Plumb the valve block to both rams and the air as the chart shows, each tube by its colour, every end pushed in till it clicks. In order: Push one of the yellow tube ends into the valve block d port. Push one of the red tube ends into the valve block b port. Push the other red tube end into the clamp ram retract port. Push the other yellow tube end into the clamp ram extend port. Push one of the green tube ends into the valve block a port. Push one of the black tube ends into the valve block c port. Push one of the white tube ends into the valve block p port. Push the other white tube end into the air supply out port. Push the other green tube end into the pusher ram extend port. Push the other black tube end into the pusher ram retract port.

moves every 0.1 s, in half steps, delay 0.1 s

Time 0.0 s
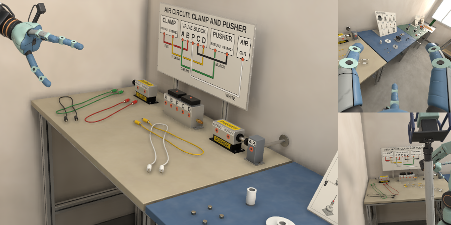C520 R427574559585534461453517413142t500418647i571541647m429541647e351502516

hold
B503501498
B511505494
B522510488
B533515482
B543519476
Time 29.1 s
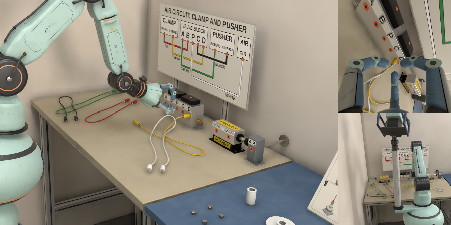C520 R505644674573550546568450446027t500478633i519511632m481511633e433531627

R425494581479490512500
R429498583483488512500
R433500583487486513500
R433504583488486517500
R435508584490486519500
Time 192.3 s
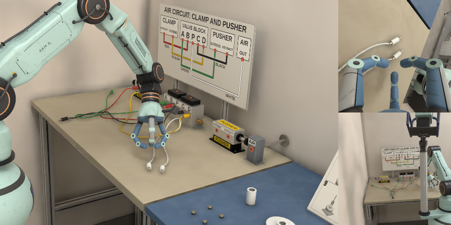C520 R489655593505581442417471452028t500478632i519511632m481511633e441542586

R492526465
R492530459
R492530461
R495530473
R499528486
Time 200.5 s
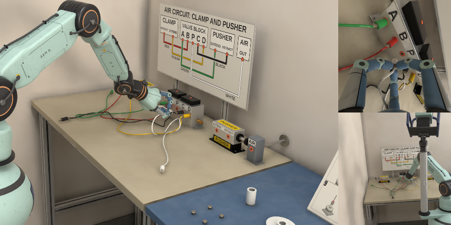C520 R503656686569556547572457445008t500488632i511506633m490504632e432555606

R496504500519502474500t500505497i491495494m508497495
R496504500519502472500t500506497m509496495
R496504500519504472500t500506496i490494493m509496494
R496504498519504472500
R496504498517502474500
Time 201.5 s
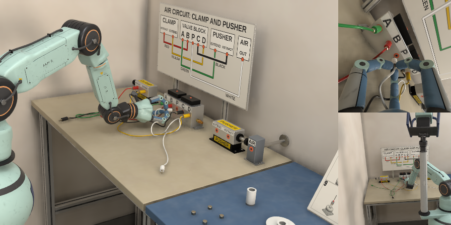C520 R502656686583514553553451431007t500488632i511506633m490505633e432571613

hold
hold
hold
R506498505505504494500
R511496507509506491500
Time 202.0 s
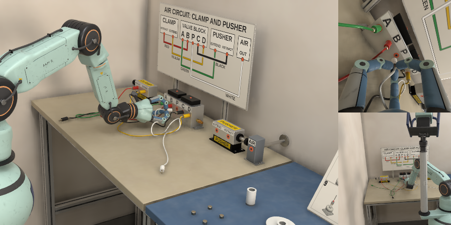C520 R502656686584513553552451430007t500488632i511506633m490505633e432571613

R510500505507504493500
R508500503
R506502501
R506500501
R506500503
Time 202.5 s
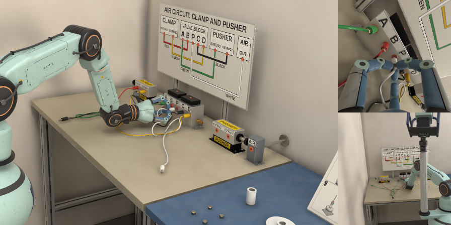C520 R504656687586508551548451427007t500488633i511506633m490505633e432575614

R506500503
hold
R504500502
hold
Ri492495495m508496495
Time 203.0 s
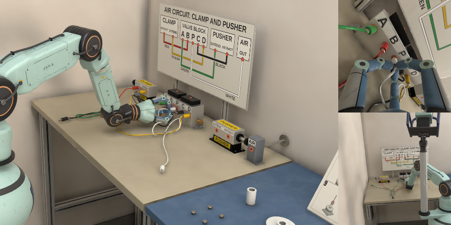C520 R505655687585508551548451427007t500488633i511506633m490505633e432576614

Ri491495494m508496494
Rt500506496i490494493m509495493
Rt500507495i489493492m511494492
R504502502500502498500t500510493i486492488m514493489
R505502507502504498500i485491488m514492489
R509502509502504498500
R511502507
R510502505500502498500
R510500505
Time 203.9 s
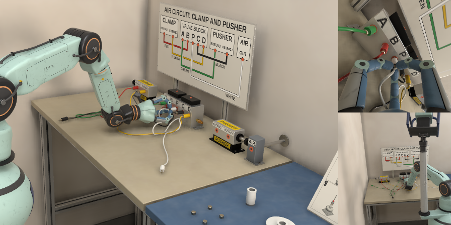C520 R506656688587506549546451426007t500488633i511506633m490505633e432578615

hold
hold
R511500507t500512492i483490486m517491486
R513500509t500518486i476486477m523487477
R517500510t500519485i475485475m524486475
R519500512
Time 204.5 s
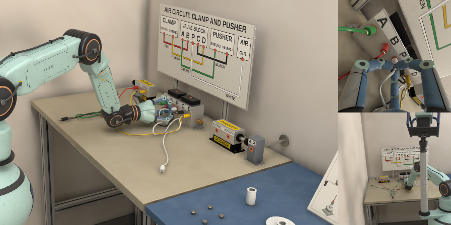C520 R506656689587506549545451425007t500488632i511507633m490505633e432579615

R523500512m525486475
R525498515
hold
hold
R511498507
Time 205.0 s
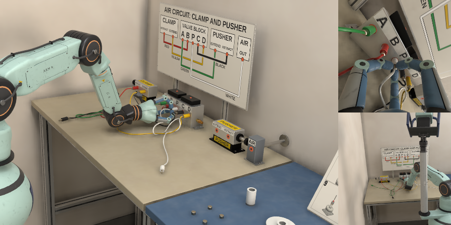C520 R507656689587506549545451425008t500488632i511507633m490506633e432580615

R506498503
R500498500
R496498498
R496498498
R496500498t500518486i476486477m524487477
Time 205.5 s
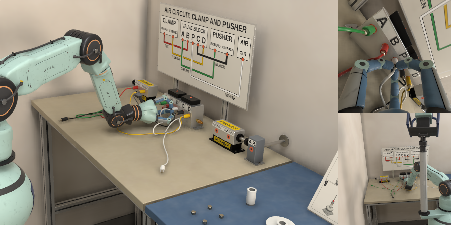C520 R507656689587506549545451425007t500488633i510506633m490505634e432579615

Rt500520483i474485473m525486473
hold
Rt500520483i474485473
Rt500514488i480489481m519490481
R498500500t500502496i494497493m505498493
Rt500493500i505503498m494504498
R496498498t500492500i507504499m492505499
R494498497t500491500i508505500m491506500
R494494497t500494500i505503501m493505501
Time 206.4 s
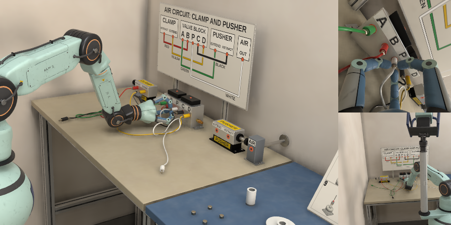C520 R507656689587505549545451425018t500482633i514508632m485508632e432579615

R490488495497500506500i501501501
R487478493495500512500
R483466488490500517500
R482458484488502521500t500498500i502501500m498502500
R477460471490512519500
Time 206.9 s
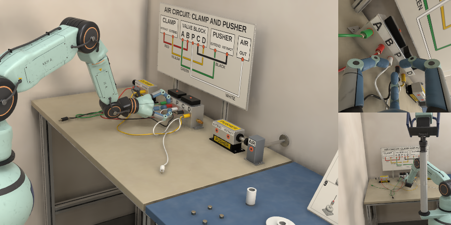C520 R504652687586514549549451427027t500478633i517510633m480511632e431569613

R476470459493524513500t500501500m500499500
R481478454495532512500m502499500
R489484453497536512500m502498500
R493490449497538514500
R495492449497540514500
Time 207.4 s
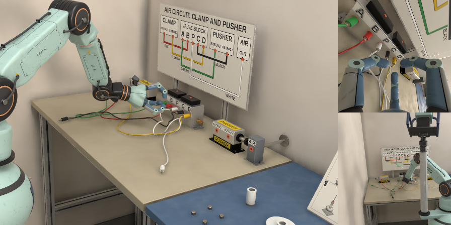C520 R499644674592529525537453420028t500478633i519511633m480511632e424555610

R497494449497540512500
R497496449499540512500
R499496450501538514500
R499496448501538514500
R501498448501538512500
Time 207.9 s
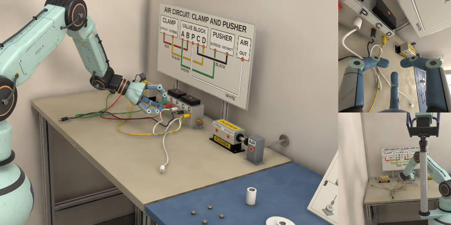C520 R498642660591541493513455412028t500478633i519511633m481511632e422551610

R501498448501538512500
R501500448503538512500
R503500448505538513500
R503500448505538513500
R503500448505538511500
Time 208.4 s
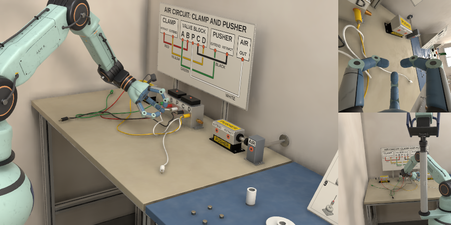C520 R499642645578551464487457410028t500478633i519511633m481511632e424551608

R503502448507538511500
R504502446507538511500
R506502444507536511500
R506502446509536509500
R506504446509538509500
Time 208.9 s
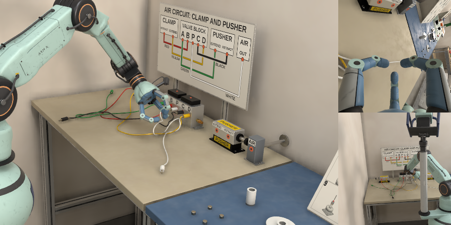C520 R499643630557561445461460417028t500478633i519511633m481511632e429551605

R506506444509538509500
R506506444509536507500
R506506446512536505500
R504508444512536505500
R506510442512536505500
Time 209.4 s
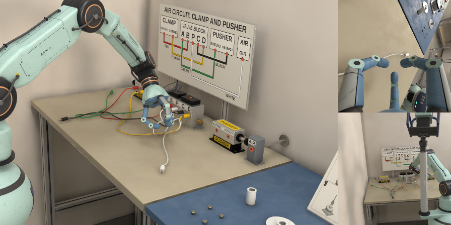C520 R500645614532570436437465431028t500478633i519511633m481511632e436550599

R506510440512538505500
R506512440512538505500
R507516438512536503500
R507520438512534501500
R505530438512532501500
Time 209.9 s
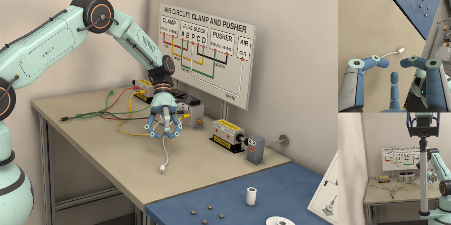C520 R501649598507577437418469452028t500478633i519511633m481511632e444549590

R502536444510526501500
R502526464506514501500
hold
hold
hold
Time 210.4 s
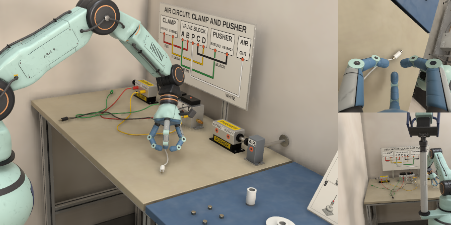C520 R501655589497581442412471463028t500478633i519511633m481511632e449548584

R494512483
R489526467500502500500
R486532460
R488530463
R493528473
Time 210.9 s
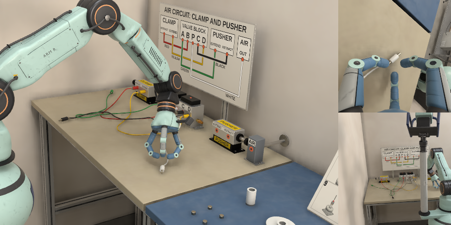C520 R499660582497581442411470464028t500478633i519511633m481511632e450548582

R497526486
R499524494
R500518496
R500508498
hold
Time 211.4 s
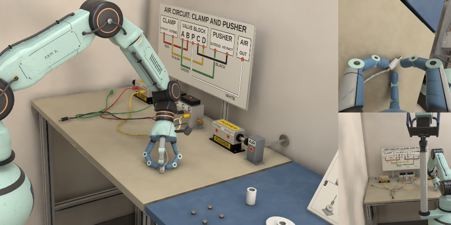C520 R498666579497581442411471464028t500479632i519511633m481511632e452550582

R500502500
hold
Rt500504500i495497499m504498500
R500500500498502500500
R500498500t500504500m504498500
R500500500500502500500t500504500i496497500m504498500
R500504500i496498500m504498500
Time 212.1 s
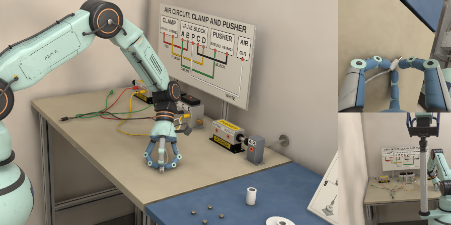C520 R498666579497581441411471465019t500482632i515509632m484509632e452550582

R500506500t500504500i496498500m504498500
R500506500t500499500i496498500m502499500
R500508500t500500499i498499499m501498499
R500510498t500502498i495497497m504497497
Ri495498497m503497497
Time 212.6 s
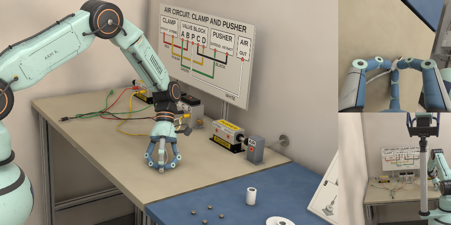C520 R498666579496581441411471466013t500484632i513507632m488508633e452551582

R500510500
Ri496499499
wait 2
R500504498
R500500498
R500492500
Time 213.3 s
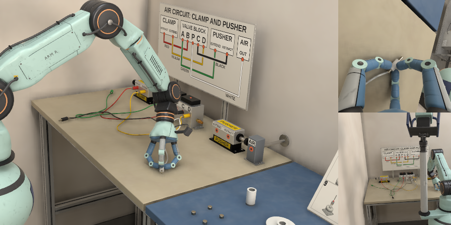C520 R499666579496581442411471465012t500485632i511506630m488508632e452551582

R498482500t500503498m503495497
R498474500t500504498i499499500m504495497
R500464500
R500458500
R500470500
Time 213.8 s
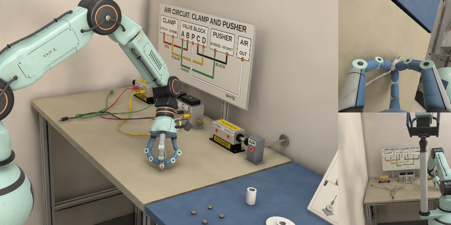C520 R498661579496581441411471465010t500485632i509506631m488508632e450547581

hold
hold
hold
Rt500504497i500499500m503494496
R500498500498498500500
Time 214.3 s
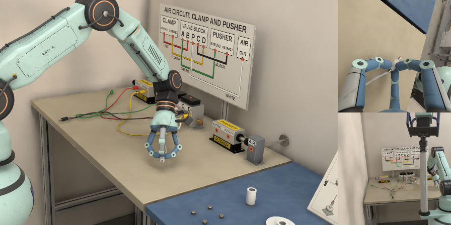C520 R498657579496581441411471465010t500485632i509505631m488508632e449545580

R504484500494486501500
R506472503488474501500
R510470503484468498500
R512478503482466498500i501500501
R514486501484464498500
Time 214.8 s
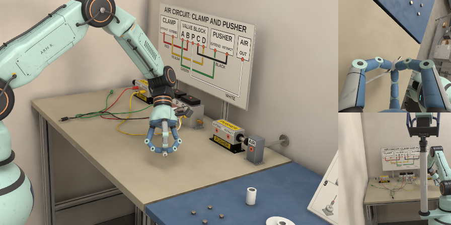C520 R501652579508575435419467452010t500485632i509505631m488507632e446543582

R516488504484464496500
R516488502485466494500
R518490504486464495500
R518494502489464493500
R518496502489464493500
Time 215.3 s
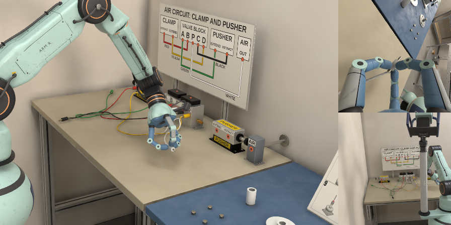C520 R506648580533565432437462432011t500485632i510505631m488507632e443541584

R520494502489464493500
R520494502491464493500
R522496502493464493500
R522498500494464495500
R524498501496462496500
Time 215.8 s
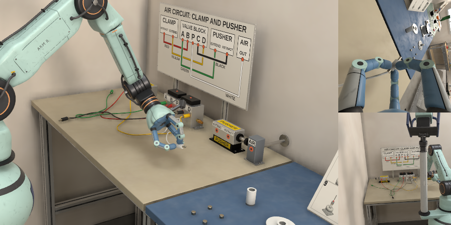C520 R512647581559557443460459418011t500485632i510505631m488507632e440538584

R524498501496462496500
R524498501498462496500
R526500501498462496500t500506496i499500500m505493495
R528500501500462498500t500505497i500500501m505494496
R530500501500462500500t500506496i499500500m505493495
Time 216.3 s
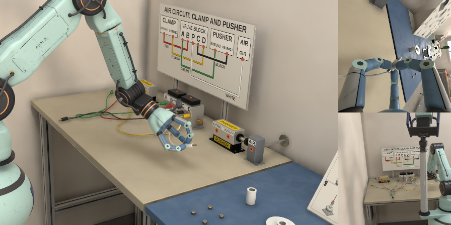C520 R520647582577554466489458410011t500485632i510505631m487507632e440535579

R530500503500462502500i498499499m506493494
R532500503502462504500
R534500502502462504500m507493494
R534500502502462504500t500507495
R536502502501462506500
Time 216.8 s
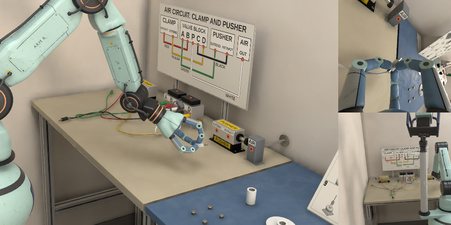C520 R528647584582557494522459412011t500485632i509505631m487507632e443532571

R538502504499462508500
R540504504499464508500
R542504506499464508500
R542504506499468508500
R540504504499472508500
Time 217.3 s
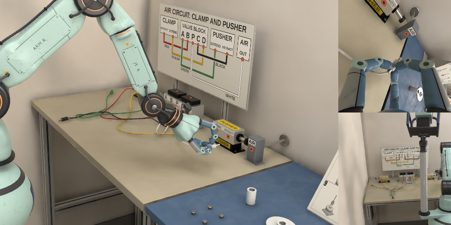C520 R538648586575563521553461424011t500485632i509505631m487507632e448533562

R542506506497474506500
R543508509497476506500t500506496i500499500
R551510513498480504500t500505496i501500501m506493495
R557514516498484504500t500506496i500499500m507493494
R562518521
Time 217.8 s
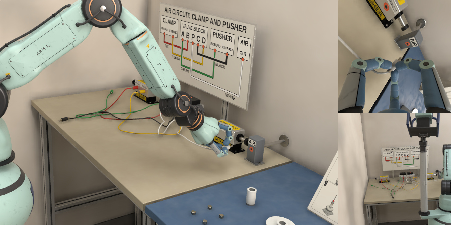C520 R550651590566567534569463438011t500485632i509505631m487507632e455539557

R564520525500496500500t500507495
R552518526
R538514520
R521506510t500505496i501500501m506494495
R506502503t500504497m505495496
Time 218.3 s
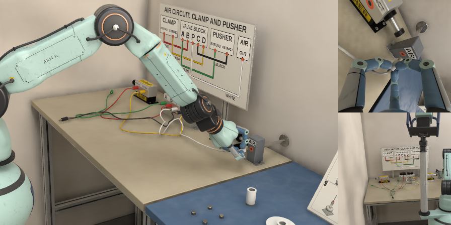C520 R564656595564568536572463440011t500485632i510505631m487507632e463551559

hold
Rt500505497
Ri501501501
R502500502500490502500
R502500504498482504500
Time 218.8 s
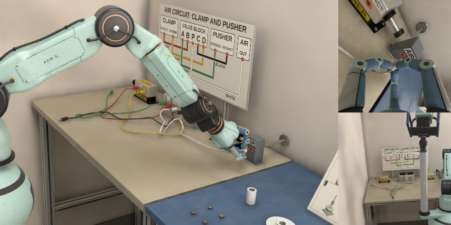C520 R564656596564568536572464441011t500485632i511505632m487507632e463551559

hold
hold
R500500500500498500500
hold
hold
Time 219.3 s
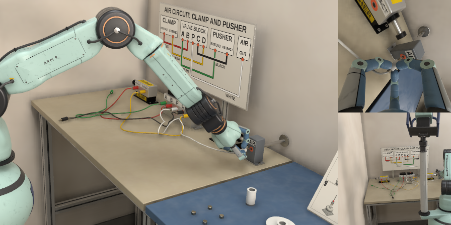C520 R564656596560569540577464447012t500485632i511506632m487507632e464552558

R502502502
R506502503500502498500
R508500503
R508500503
R506502501
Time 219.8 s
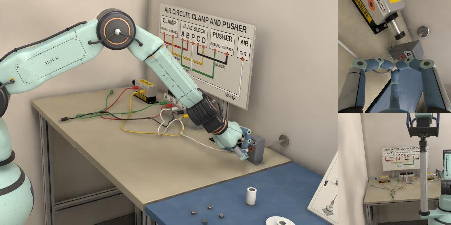C520 R565656597561568540576463446012t500485632i511506632m487507632e464553558

R506504501
R506504501
R504504500
R504500500
Ri498499499m506494495
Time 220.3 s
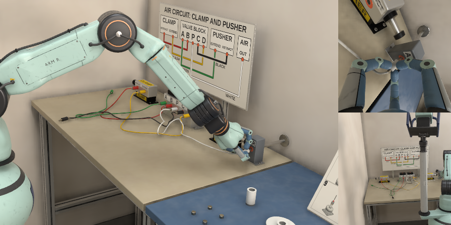C520 R566657597561568540576463446012t500485632i511506632m487507632e465555558

R502500502t500504497i499500499m505495495
hold
Ri499500500
hold
R502500500t500505497i498499500m506494495
Rt500507496i496497498m508493494
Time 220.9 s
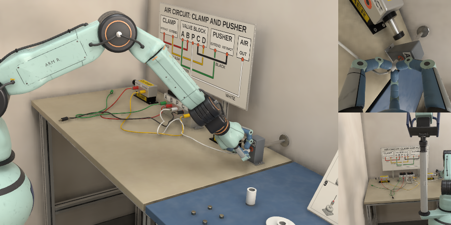C520 R567657597561568540576463446012t500485632i511506632m487507632e465555558

R504500500498500502500
R506500503m508492493
R508500505500498502500i495498497m509492492
R510500505500498502500t500509495i494497497m510492492
R510500505t500510494i494497497m512491491
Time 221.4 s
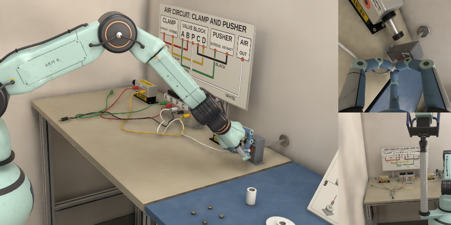C520 R567657597560569540577464447011t500485632i509505631m487506632e465555558

Rt500510493m513491490
R505502507m513492490
hold
Rt499511492i497499500
hold
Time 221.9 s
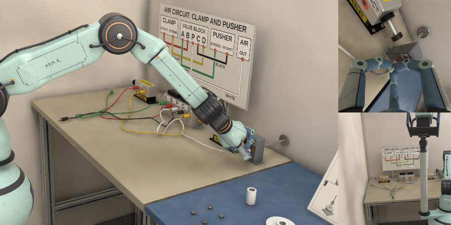C520 R568656598560570540577464447009t500484632i507503629m486505632e466556558

hold
R500502502507500493500t499508494i502501503m510494492
R494502501512500485500t500506495i503502504m508495494
R492504497512500479500t500504497i504502504m506496496
R492504495515500475500t500503498m504497497
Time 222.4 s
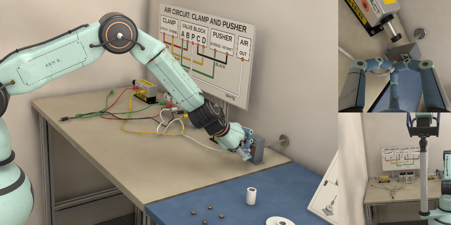C520 R568656598564563544574462445010t500485632i508505631m487506632e466556558

R493504493517502474500t500502499i502501501m503497498
R493504493517502474500t500501499i499500498m503498498
R493504493517502474500i499500498m502498498
R493502493517502472500m502499499
R494502495515500475500
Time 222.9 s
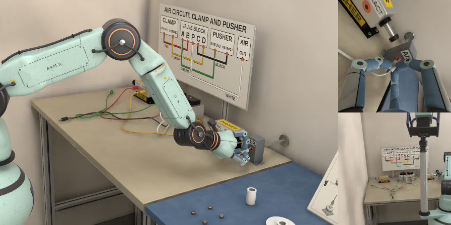C520 R566656597577539550563454438011t500484632i510506631m487507632e468560557

R496502498507500487500i501501500
Rt500501500
hold
hold
hold
